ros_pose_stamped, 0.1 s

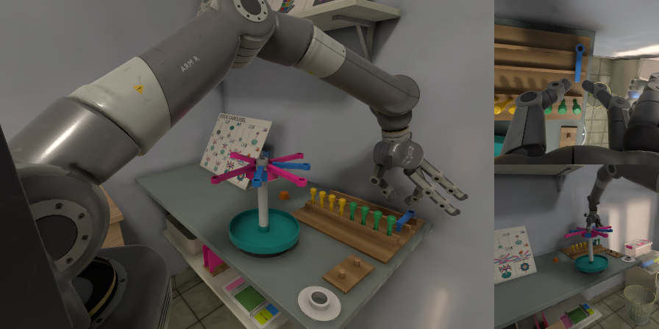R 407 -670 117, 7 -27 -96, -81 -58 11, 19, tips 0 -23 176, 30 125 157, 0 20 178, -30 122 159. Base. Camera -177 -198 444, 94 -9 -33, -11 -99 -4
pose: {position: {x: 0.4067, y: -0.6697, z: 0.1172}, orientation: {x: 0.883, y: -0.447, z: 0.092, w: 0.107}}
gripper: {position: 0.0195}
thumb: {thumb_x: 0.0000, thumb_y: -0.0225, thumb_z: 0.1755}
index: {index_x: 0.0303, index_y: 0.1247, index_z: 0.1571}
middle: {middle_x: 0.0000, middle_y: 0.0202, middle_z: 0.1781}
ring: {ring_x: -0.0303, ring_y: 0.1219, ring_z: 0.1595}
base: {forward: 0.0000, left: 0.0000, turn_left: 0.000}

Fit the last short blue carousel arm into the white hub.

pose: {position: {x: 0.4161, y: -0.6954, z: 0.0911}, orientation: {x: 0.869, y: -0.469, z: 0.104, w: 0.118}}
gripper: {position: 0.0197}
thumb: {thumb_x: 0.0000, thumb_y: -0.0222, thumb_z: 0.1754}
index: {index_x: 0.0303, index_y: 0.1240, index_z: 0.1574}
middle: {middle_x: 0.0000, middle_y: 0.0203, middle_z: 0.1781}
ring: {ring_x: -0.0303, ring_y: 0.1258, ring_z: 0.1557}
base: {forward: -0.0001, left: 0.0000, turn_left: 0.000}
